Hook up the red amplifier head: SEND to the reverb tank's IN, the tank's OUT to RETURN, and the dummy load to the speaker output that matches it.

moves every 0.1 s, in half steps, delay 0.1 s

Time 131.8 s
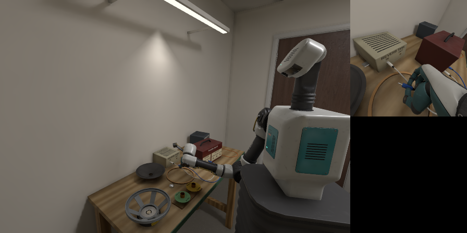C512 R512643506464593510537504593001t517535606i519556608m507545563r490543556l478542551e592619449

R524476583516528488500i501494497
R524494581516524488500
R518500573516520490500
R515504557513516494500
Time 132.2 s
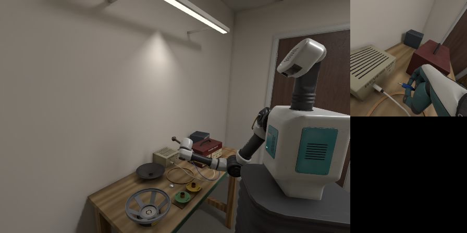C512 R517637522474593525554492584001t517535606i519556608m507545563r490543556l478542551e588615459

R512504546510514495500
R510504533508510496500
R509504524506508496500
R506500513
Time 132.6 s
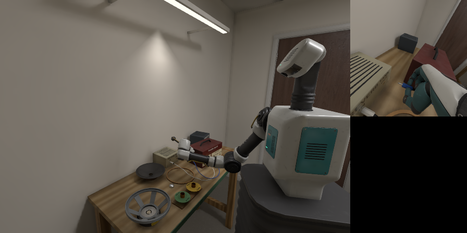C512 R520639533481592534561484578001t517535606i519556608m507545563r490543556l478542551e585612463

hold
R501496498
hold
hold
R489510507491504503500
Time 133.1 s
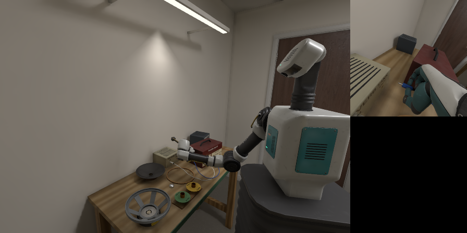C512 R521639535483592535562482576001t517535606i519556608m507545563r490543556l478542551e585612464

R478522516483506507500
R475524519480506510500t500507497i501493496
R478522516480506508500t501508496i502492495
R483520513486504506500t501509496i502490495
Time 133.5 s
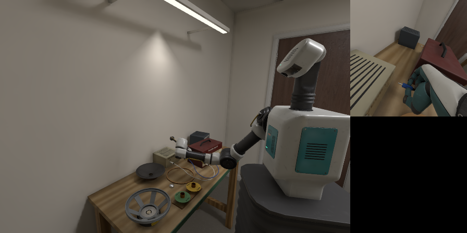C512 R516644538479594525565494575000t517535606i519556608m507545563r490543556l478542551e580608466

R486522510491502503500t501511495i502489494
R490524505t501509496i501491495
R493520502t501506497i501494496
R498518499
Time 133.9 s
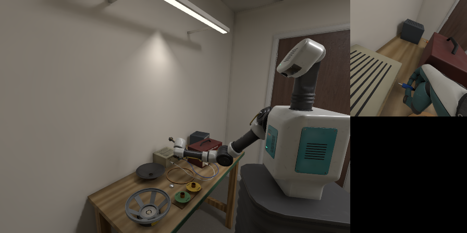C512 R513649540478595520567500575000t517535606i519555608m507545563r490543556l478542551e576605468

R498514499
R500506500i501494497
hold
hold
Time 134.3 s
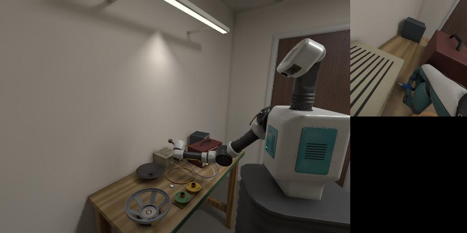C512 R513652540478595520567500575001t517534606i519555608m507545563r490543556l478542551e575604468

hold
hold
hold
R503494499
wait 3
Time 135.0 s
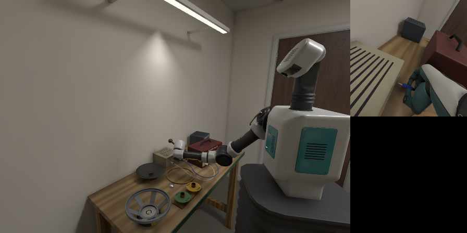C512 R513652541478595520567500575001t517534606i519555608m507545563r490543556l478542551e575604468

R500494500504498506500
R497492501509496511500
R495494503508496509500
R495494503
R495496503
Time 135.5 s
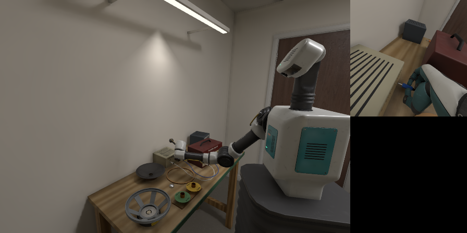C512 R512652541473593524565500576001t517534606i519555608m507545563r490543556l478542551e577606468

R495496503
R495496503
R493494502t501508497i501493496
Rt502509497i501491495
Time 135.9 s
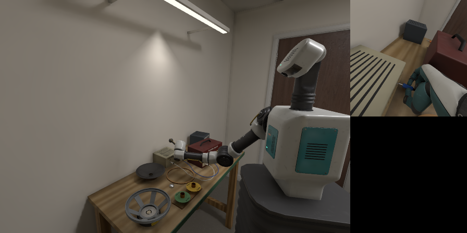C512 R511652542473593524565500576000t516535606i519555608m507545563r490543556l478542551e576605468

Rt503510496i502490494
R495496503t503511495i502489493
Rt503512494i502488492
Rt503512494
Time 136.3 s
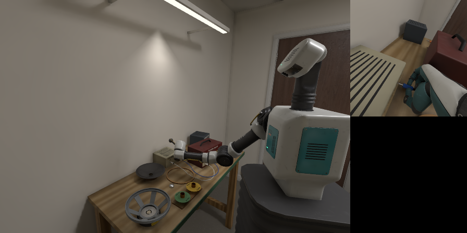C512 R511652542473593524565500576000t516535606i521555608m507545563r490543556l478542551e576605468

Rt504513493i498488493
Rt505513493
R499494496
R504494493
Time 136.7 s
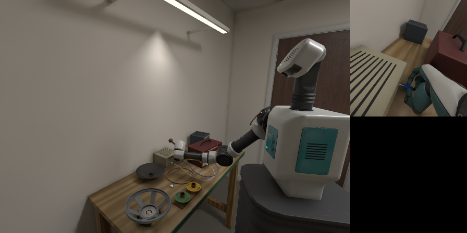C512 R511652543472593524565500576000t515536606i520555608m507545563r490543556l478542551e575605468

R509498492
R513502494t504511495i501489493
R512504495t503507497i501493495
Rt503506497
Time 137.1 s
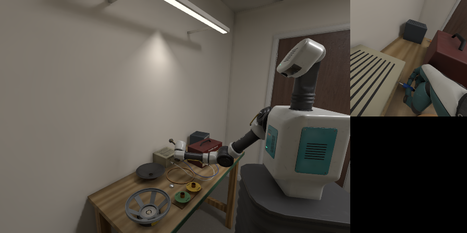C512 R512652542472593524565500576000t517535606i521555609m507545563r490543556l478542551e577606468

hold
Ri499494496
hold
hold
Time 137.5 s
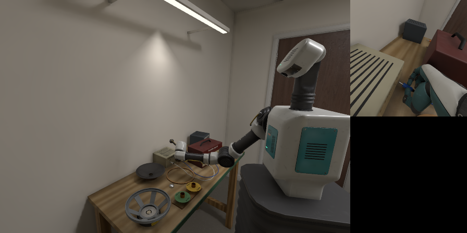C512 R512653542473593524565500576000t518535607i519555608m507545563r490543556l478542551e578606468

hold
hold
hold
R498498493
R493498489
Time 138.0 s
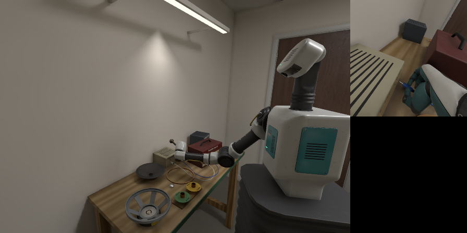C512 R512653542473593524565500576000t518535607i519555608m507545563r490543556l478542551e578606468

R492498491
R494496498
R495496503
R497496503
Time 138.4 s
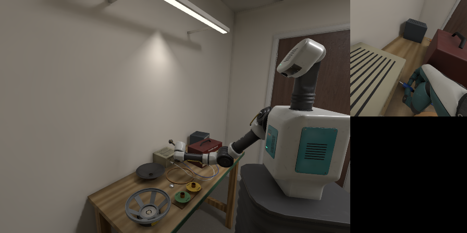C512 R511653541473593524565500576000t518535607i519555608m507545563r490543556l478542551e576606467

R497494501
R497494501
R497494503
hold
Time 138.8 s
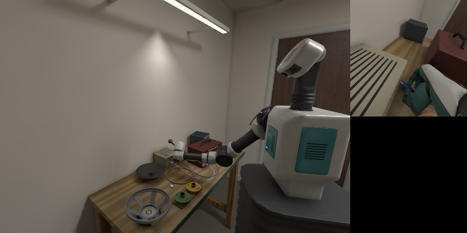C512 R510653542473593523565500576000t519535607i519555608m507545563r490543556l478542551e575605467

R497494501t500507496
Rt501508496i502492495
Rt501510495i502491494
Rt501511495i502490494
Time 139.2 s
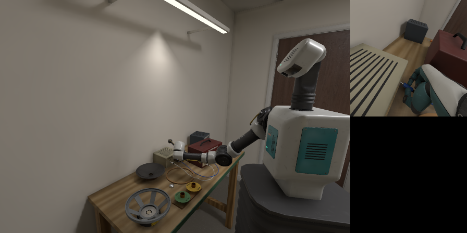C512 R510653542473593524565500576000t518535607i519555608m507545563r490543556l478542551e574604467

Rt502512494i502489493
R500494500t502513493i502488492
R499492502500498500500
R499488504t502512494i502488493
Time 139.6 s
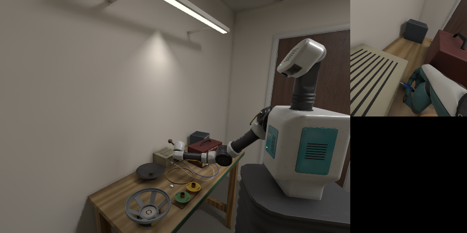C512 R510653542473593524565500576000t518535606i520556608m507545563r490543556l478542551e574604467

R497486503
R497486503
hold
hold
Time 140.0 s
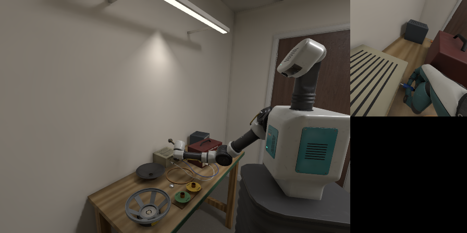C512 R510652543473593523565500576000t517535606i519555609m507545563r490543556l478542551e574604468

hold
R492492504t504517490i503484488
R488492505t505522486i505479484
R486490504t505522485i505479483
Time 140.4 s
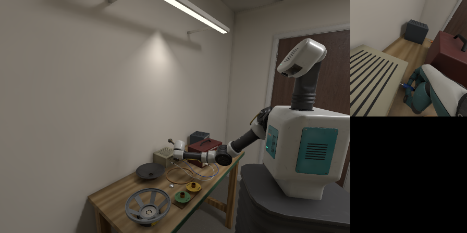C512 R509652543473593523564500576000t517536606i519555609m507545563r490543556l478542551e574604468

R486492504t505523485i505478483
R486490506
R482490509
R482490511
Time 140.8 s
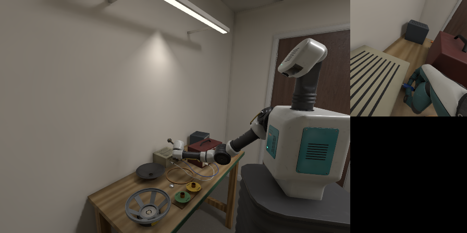C512 R509652543473594523565500576000t516536606i519556609m507545563r490543556l478542551e572602468

R479492512
hold
hold
R488492505
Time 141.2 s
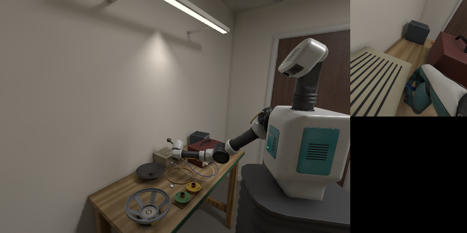C512 R507652545473594523565500576000t515536606i518556609m507545563r490543556l478542551e570601468

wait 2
R492492504
R497494501
R503494499
R505494497t504517490i504482488
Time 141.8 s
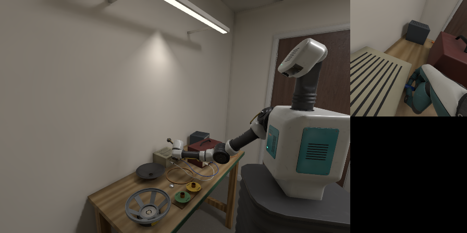C512 R508652545473593523565500576000t515536606i519556609m507545563r490543556l478542551e571601468

Rt501506497i501493497
Rt500499500i500501500
Rt500497500i500503500
Rt500495501i500505499
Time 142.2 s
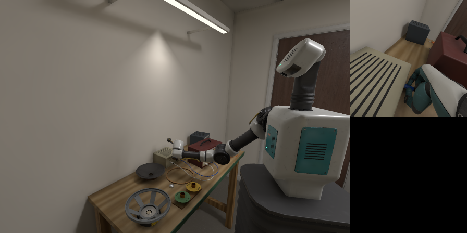C512 R508652544472593523564500577000t515535606i518556609m507545563r490543556l478542551e572602468

Rt501491502i499510499m500499505r500498503l501498502
Rt501494501i499507499m500498507r500497504l501497503
R503496499t502499499i500503499m500499507r500498506l500498505
Rm500500506
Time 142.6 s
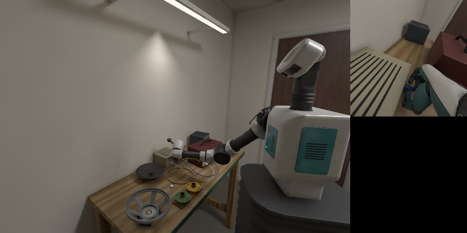C512 R508652545473593523564500576012t516527608i518565608m507543567r490541559l479540553e572602468

Rt501502499i500499500l501500503
Rr500500502l501500502
Rm499500501r500500502
R503490497r500500502l500500502
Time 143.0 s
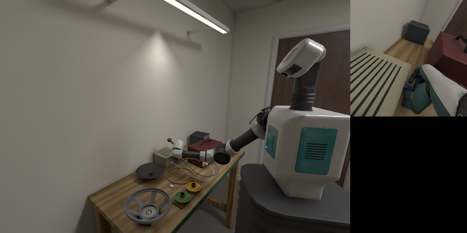C512 R508652545472593523564500576010t517529606i518564608m507543573r490540564l479539558e572602469

R506480494m500500501r500500502
R507466483
R508452469
R510448455
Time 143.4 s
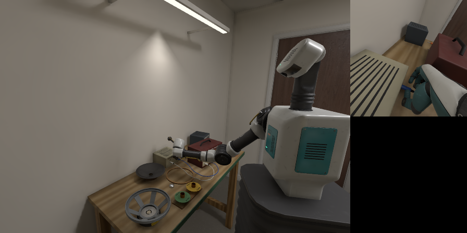C512 R509647543472593523564500576009t517530606i518564608m506543574r490540566l479539559e574603469

R517454447
R522466450
R521476463
R513486479
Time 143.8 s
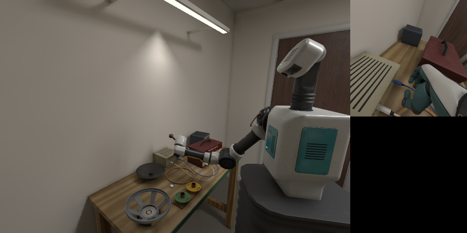C512 R512640533472593523564500576009t517530606i518564608m506543574r490540566l479539559e579608466

R507492492
R503496497
hold
hold
hold
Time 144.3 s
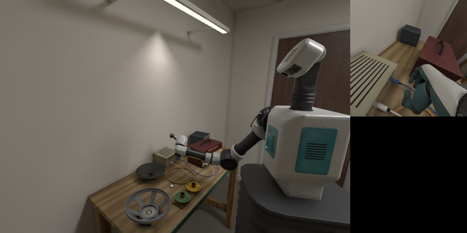C512 R513639532472593523564500576009t517530606i518564608m506543574r490540566l479539559e581609465

R494456498504500508500t500497500i500503500
R489416501508500513500
R498392512510502516500
R513398523508502513500
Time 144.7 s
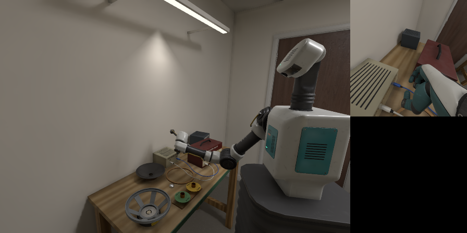C512 R511628532467591527564501576013t517527606i518567608m506543574r490540566l479539559e580609466

R529410545503498511500
R539424561498494508500
R544428571496490507500
R542432572496486507500
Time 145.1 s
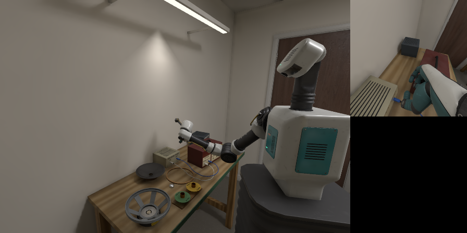C512 R517611543460588527563505578014t517527606i518567608m506543574r490540566l479539559e585604477

R544450571500484506500
R544474567503484503500
R531490541504490501500
hold
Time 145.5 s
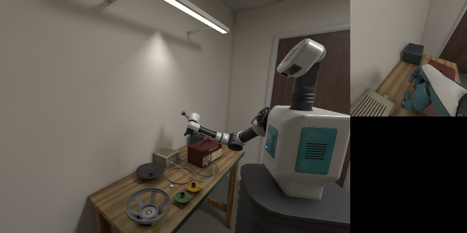C512 R526604557455586522554507584014t517527606i518567608m506543574r490540566l479539559e601594495

hold
hold
R499496497
hold
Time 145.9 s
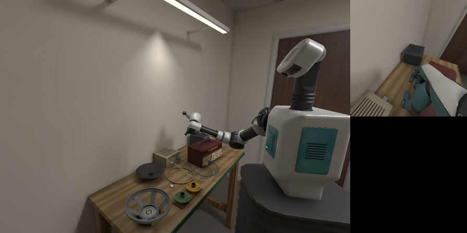C512 R526603557455586522554506584014t517527606i518567608m506543574r490540566l479539559e604592498

hold
B499498500
B496496501
B493492502
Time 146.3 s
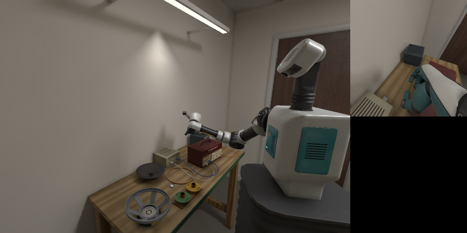C512 R526603558455586523554506584014t517527606i518567608m506543574r490540566l479539559e604592498

B490489503
B487485504
B484482505
B481479505
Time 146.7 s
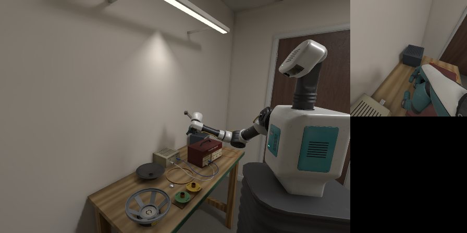C512 R530603561454586522553506585014t517527606i518567608m506543574r490540566l479539559e608592501

B480477505
B478474506
B476471507
B473470508
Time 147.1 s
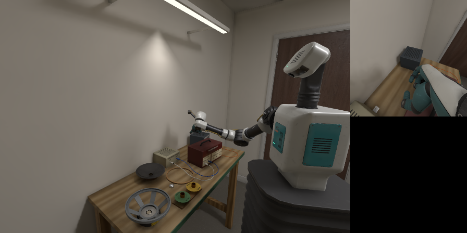C512 R537603568454586521551506586014t517527606i518567608m506543574r490540566l479539559e616592509

B472468508
B471467509
B470465509
B470465509
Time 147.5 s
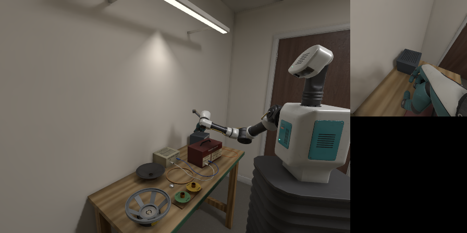C512 R547603577454586520549506587014t517527606i518567608m506543574r490540566l479539559e626592520

B470464508
B469464509
B469465509
B470466509
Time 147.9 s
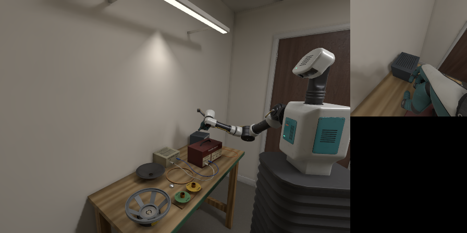C512 R557603588453586519547506588014t517527606i518567608m506543574r490540566l479539559e638592532

B471467508
B472468508
B474470507
B476472507
